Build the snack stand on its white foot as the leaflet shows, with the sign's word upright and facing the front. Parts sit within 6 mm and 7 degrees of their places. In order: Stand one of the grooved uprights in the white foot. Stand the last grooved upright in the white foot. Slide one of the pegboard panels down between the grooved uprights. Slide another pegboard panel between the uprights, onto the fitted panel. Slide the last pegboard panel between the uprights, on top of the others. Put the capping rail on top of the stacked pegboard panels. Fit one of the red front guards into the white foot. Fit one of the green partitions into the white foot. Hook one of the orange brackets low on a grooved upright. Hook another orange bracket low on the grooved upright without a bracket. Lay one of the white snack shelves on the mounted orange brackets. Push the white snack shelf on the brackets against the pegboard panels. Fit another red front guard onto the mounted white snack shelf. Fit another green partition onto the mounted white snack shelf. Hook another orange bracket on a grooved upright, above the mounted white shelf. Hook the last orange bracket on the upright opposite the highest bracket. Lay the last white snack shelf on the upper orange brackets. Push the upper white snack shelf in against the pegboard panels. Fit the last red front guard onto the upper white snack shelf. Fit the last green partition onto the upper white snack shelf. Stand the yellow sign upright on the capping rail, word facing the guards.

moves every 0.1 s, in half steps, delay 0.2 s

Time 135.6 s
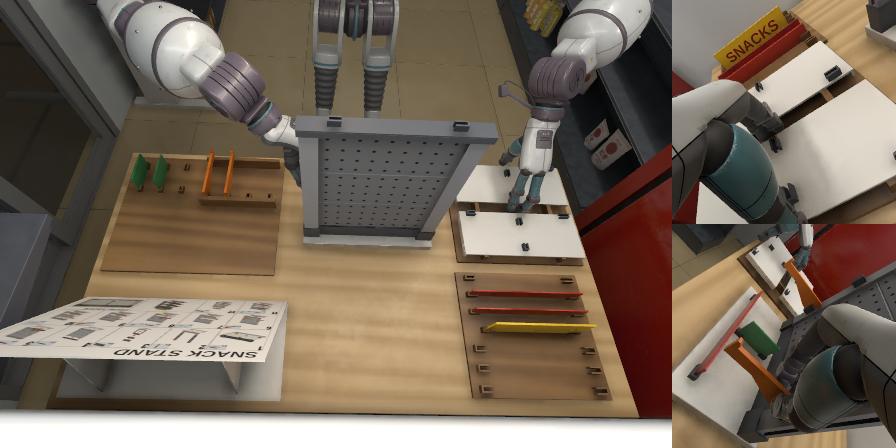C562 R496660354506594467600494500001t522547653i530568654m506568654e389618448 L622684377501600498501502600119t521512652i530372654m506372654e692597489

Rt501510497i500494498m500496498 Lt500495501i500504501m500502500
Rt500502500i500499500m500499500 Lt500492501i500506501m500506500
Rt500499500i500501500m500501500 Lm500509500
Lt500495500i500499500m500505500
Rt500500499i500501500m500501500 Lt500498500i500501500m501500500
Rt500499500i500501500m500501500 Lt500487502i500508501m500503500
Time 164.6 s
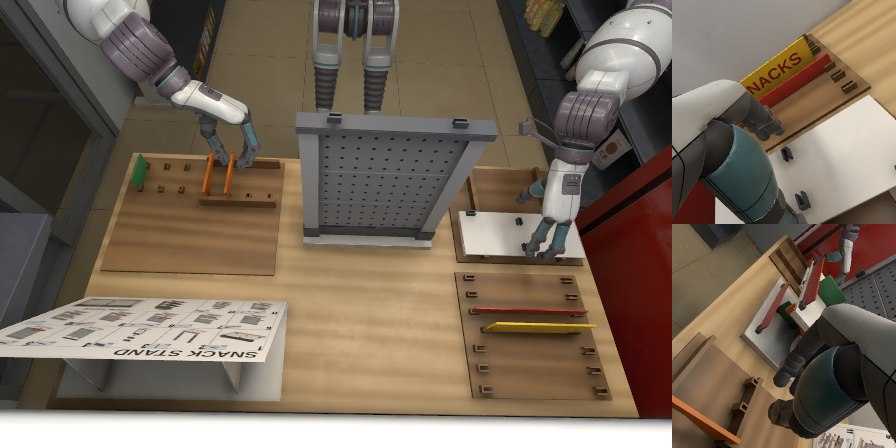C562 R448663370503594465600497499017t522540653i530577655m505576654e364600480 L621676342501600499501501600118t521513652i530377656m506371654e683597463

R482556502
R496534500
hold
hold
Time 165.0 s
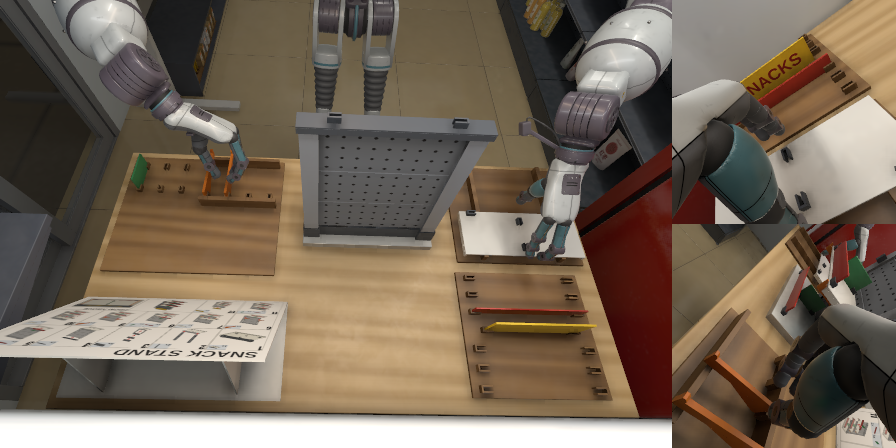C562 R445673371502594465600497499017t522540653i530577655m505576654e364603482 L621676342501600499501501600118t521513652i530377656m506371654e683597463

hold
R500504502
R500516500
R500528500
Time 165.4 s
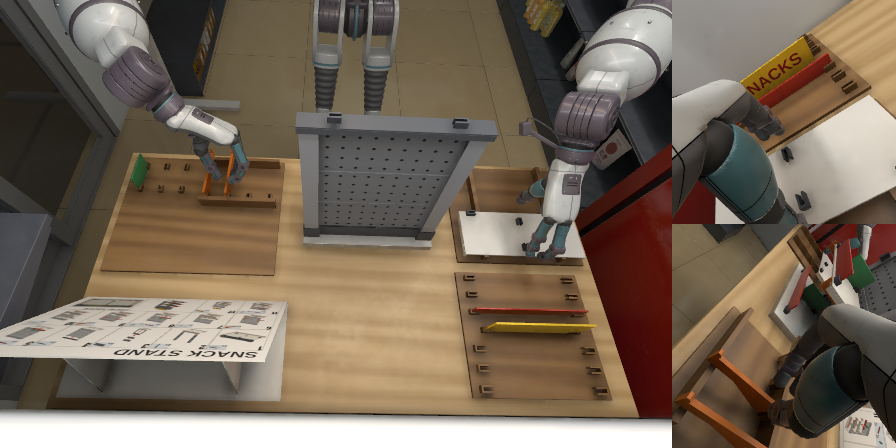C562 R445673371502594465600497498017t522540653i530577655m505576654e364603482 L621676342501600499501501600118t521513652i530377656m506371654e683597463

R500534500
R498532500500500498500
R498518502
R500506502
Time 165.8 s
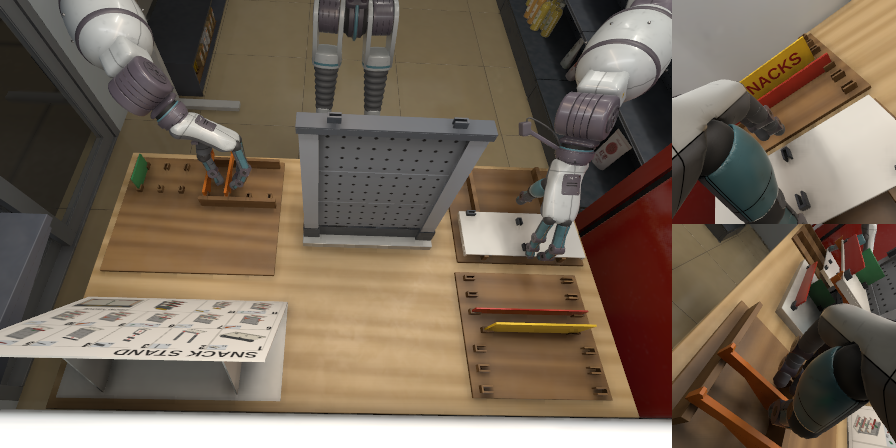C562 R445680371503594465600496499017t522540653i530577655m505576654e365606482 L621676342501600499501501600118t521513652i530377656m506371654e683597463

R500500500
hold
Rt500503500i500497500m500499500
Rt500506500i500494500m500495500
hold
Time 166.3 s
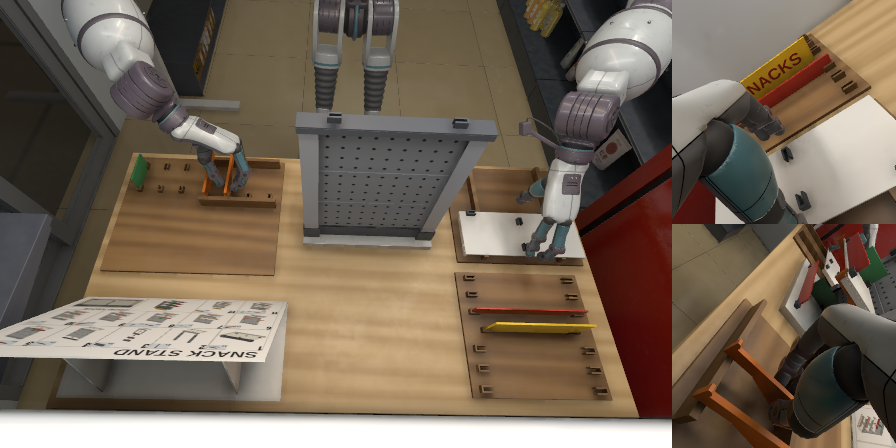C562 R445680371503594465600496499017t522540653i530577655m505576654e365606482 L621676342501600499501501600118t521513652i530377656m506371654e683597463

Rt500505500i500494500m500495500
Rt500505500i500494500m501495500
Rt500505500i500494500m500495500
Rt500501499i500497499m500499500
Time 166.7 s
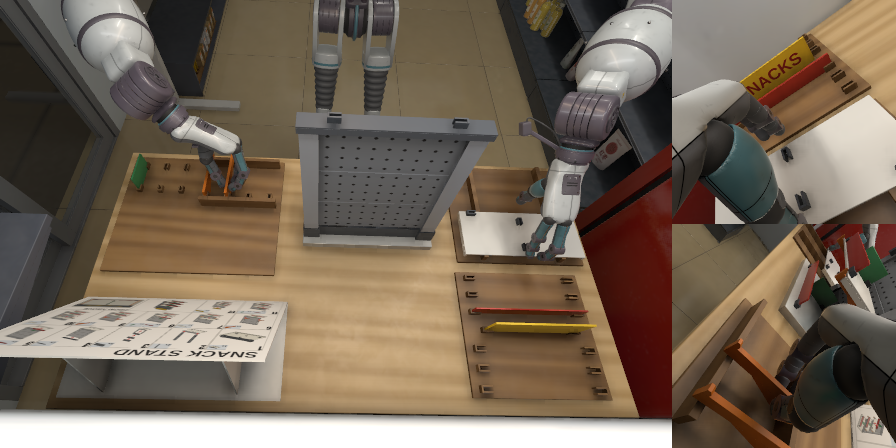C562 R445680371503594465600496498005t522546654i530570655m505571654e365606482 L621676342501600499501501600118t521513652i530377656m506371654e683597463

Rt500507498i500495498m500499499
Rt501514495i500491496m501497498
Rt502519493i500489495m501495497
R500496500
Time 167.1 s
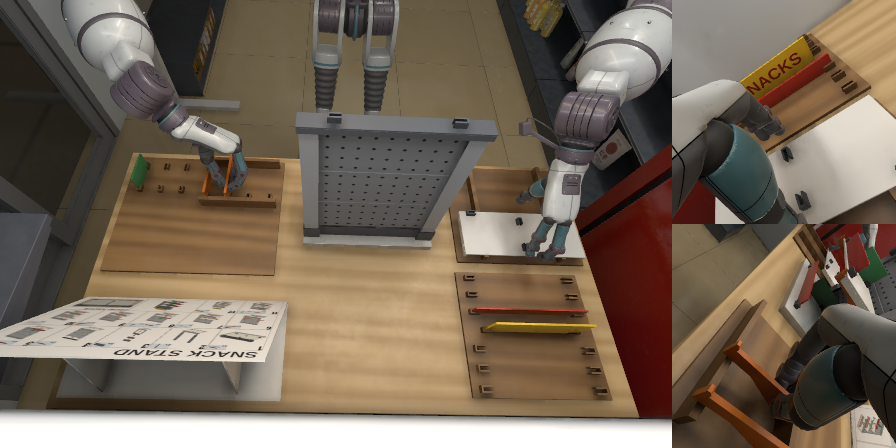C562 R445680371503594465600496498002t521546654i530568655m506570655e365606482 L621676342501600499501501600118t521513652i530377656m506371654e683597463

R500480500t502517494i499488496m500494498
R500464500m500494498
R500454500e490474500
R500456500
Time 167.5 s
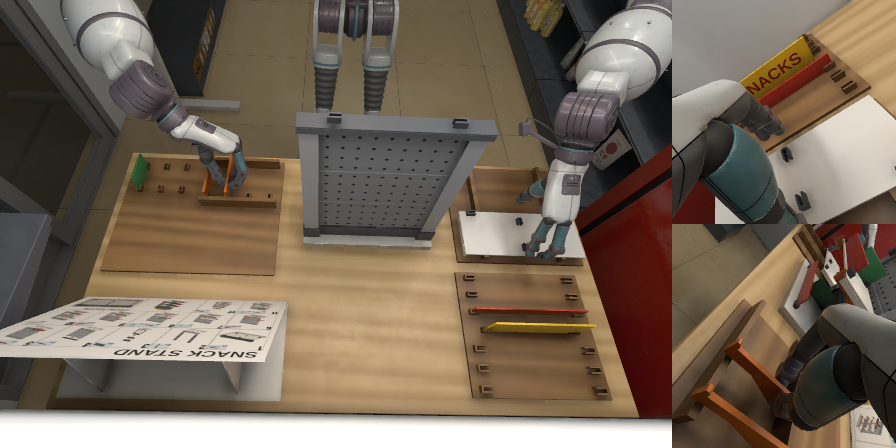C562 R445678371503594465600496498001t522548653i530568655m506570654e364605483 L621676342501600499501501600118t521513652i530377656m506371654e683597463

R500472500
R502490500500500500500
R500500500
hold
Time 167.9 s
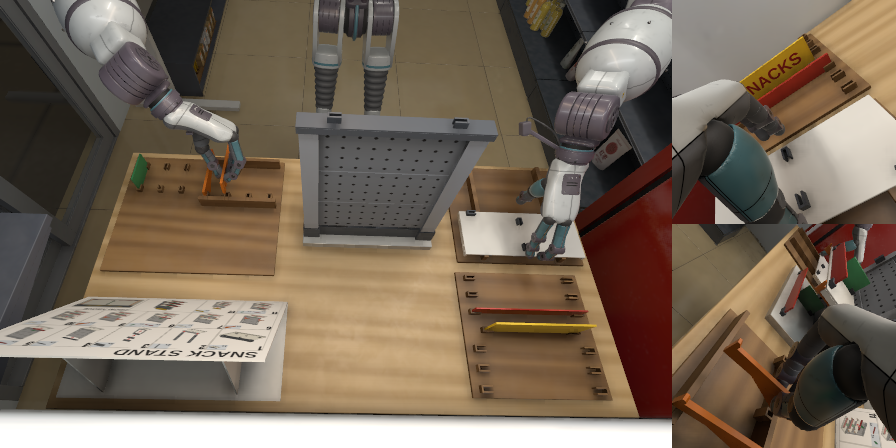C562 R445670371503594465600496498001t522547653i530568655m506569654e363602482 L621676342501600499501501600118t521513652i530377656m506371654e683597463

R500496500
R504480500
R512460500
R532440499
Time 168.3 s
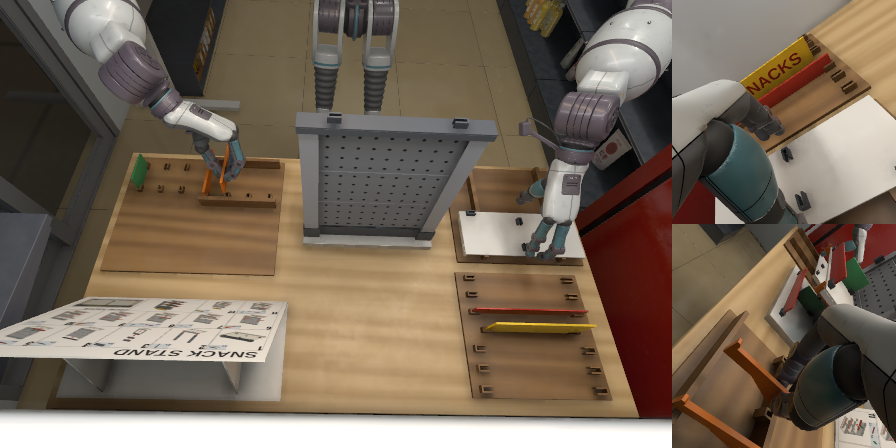C562 R445670371503594465600496498001t522547653i530568655m506569654e363601482 L621676342501600499501501600118t521513652i530377656m506371654e683597463

R554428499
R572428497
R580432497
R586438497
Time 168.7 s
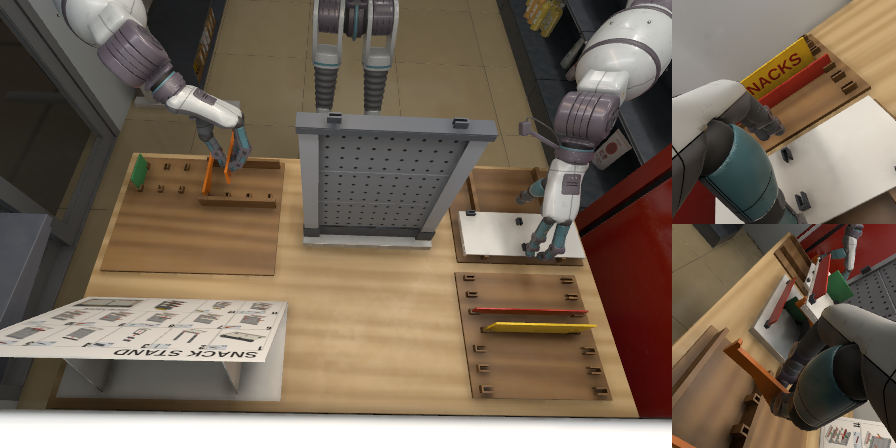C562 R453656371503594465600496498001t522547653i530568655m506569654e364600478 L621676342501600499501501600118t521513652i530377656m506371654e683597463

R588442497500498500500e527508444
R590444497e531508437
R592444497500498498500e535510435
R594450498
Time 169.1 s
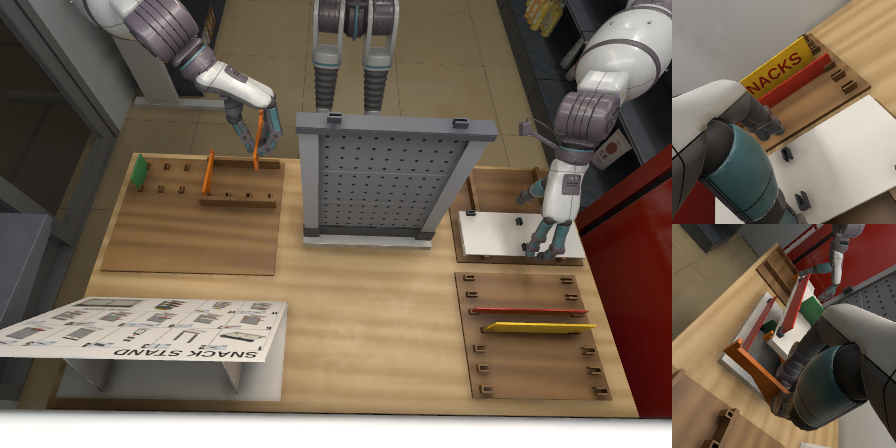C562 R472643370503594465600497499001t522547653i530568655m506569654e370602466 L621676342501600499501501600118t521513652i530377656m506371654e683597463

R594450497
R594452497
R594454497
R596454496500498498500
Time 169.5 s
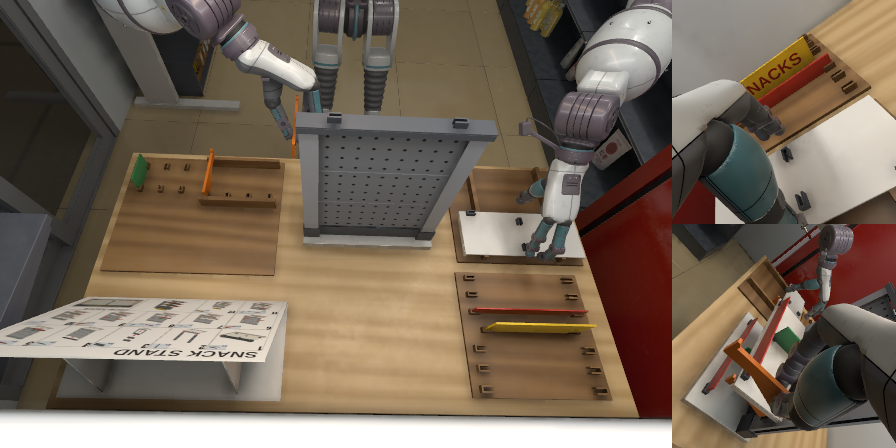C562 R492632369503594465600496499001t522547653i530568655m506569654e380605450 L621676342501600499501501600118t521513652i530377656m506371654e683597463

R596454496
R596458496e567492427
R598460496
R600464494
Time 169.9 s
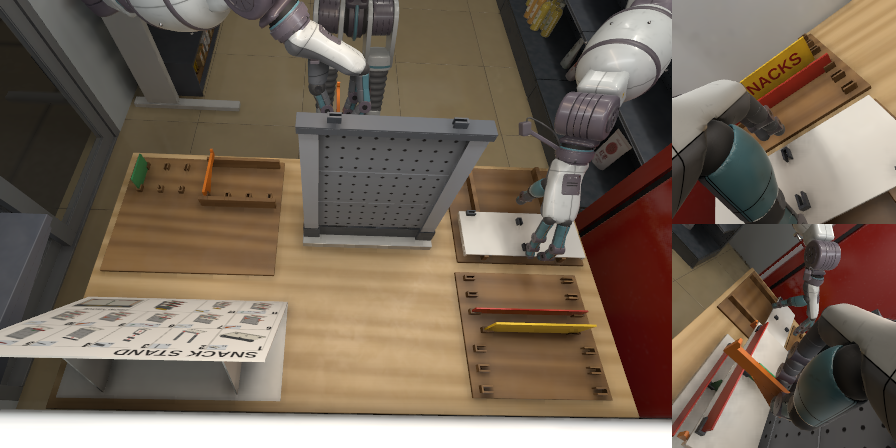C562 R516621368504594466600496500001t522547653i530568655m506569654e394605434 L621676342501600499501501600118t521513652i530377656m506371654e683597463

R602468490498498498500
R602474486
R602480482
R600490478
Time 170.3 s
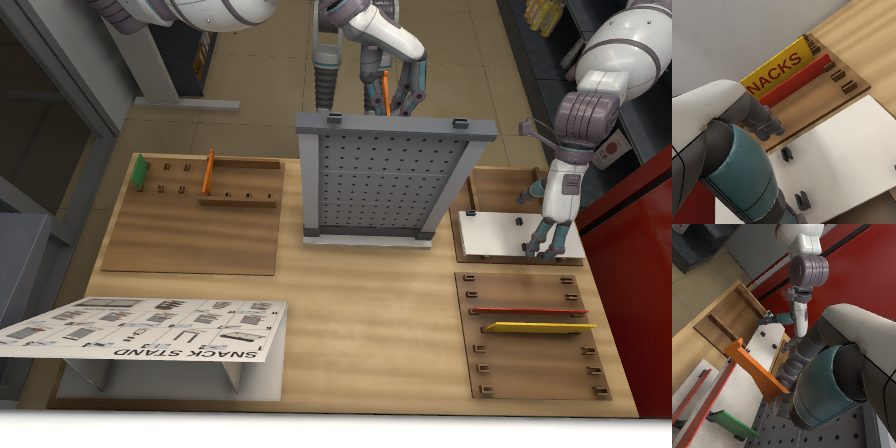C562 R538614366505594465600495501001t522547653i530568655m506569654e412603420 L621676342501600499501501600118t521513652i530377656m506371654e683597463

R592500475
R572514469
R550526469e546504483
R526532472
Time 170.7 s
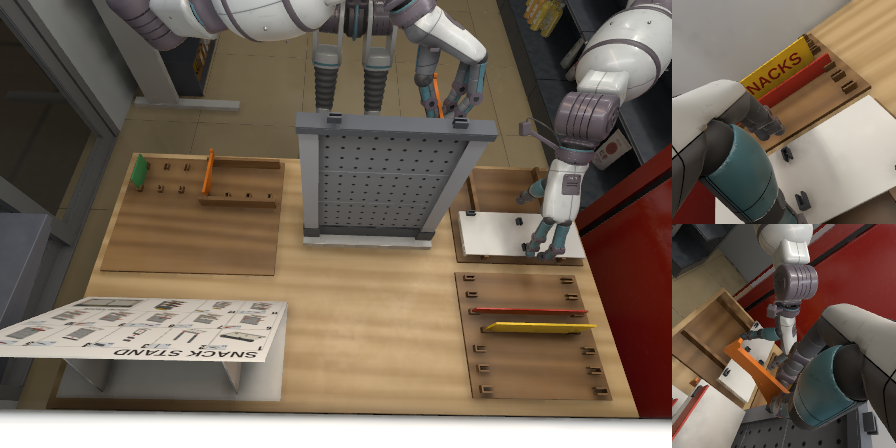C562 R556613361505594465600495501001t522547653i530568655m506569654e430603410 L621676342501600499501501600118t521513652i530377656m506371654e683597463

R508530476500498498500
R498522486
hold
hold
